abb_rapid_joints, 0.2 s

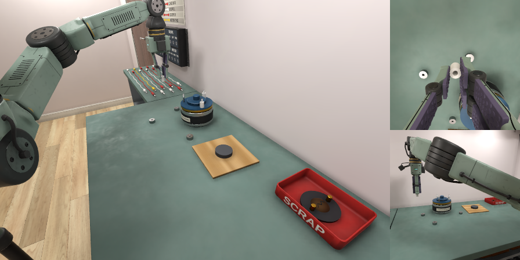R joints -56 112 85 64 72 104 -84, 786 224 175, 0 1 -100, 95 -30 0, 13. Torso joints 585. Base. Camera 319 -465 403, 58 61 -54, 71 -70 -4
MoveAbsJ [-56.4,112.5,85.1,64.4,71.9,103.7,-83.6], vmax, fine, tool0;
g_MoveTo 13.4;
Set_torso [585.4];
Set_base [0.0,0.0,0.0];

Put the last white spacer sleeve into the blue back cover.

MoveAbsJ [-55.0,113.2,84.1,70.1,69.7,102.9,-91.2], vmax, fine, tool0;
g_MoveTo 9.6;
